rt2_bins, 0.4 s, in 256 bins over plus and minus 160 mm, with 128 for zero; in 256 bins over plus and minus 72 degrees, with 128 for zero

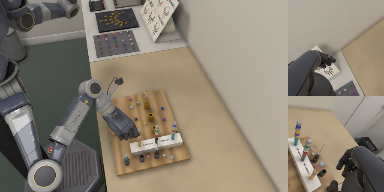R 443 -291 181, 14 6 -99, 58 -82 3, 14, tips 17 26 107, 17 68 108, 6 43 74, -9 41 66, -22 39 59. L 505 338 417, 0 0 -100, -100 0 0, 96, tips 15 12 123, 21 -106 124, 4 -106 125, -13 -107 122, -28 -104 102. Base. Camera 390 -814 974, 15 65 -74, 97 -23 -1

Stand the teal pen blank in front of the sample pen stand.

0 110 94 83 129 127 120 217 128 128 128 128 128 128 128 128 128 128 128 128 128 128 128 128 128 128 128 128 128 0 128 128 128 128 128 128 128 128 128 128 128 128 128 128 128 128 128 128
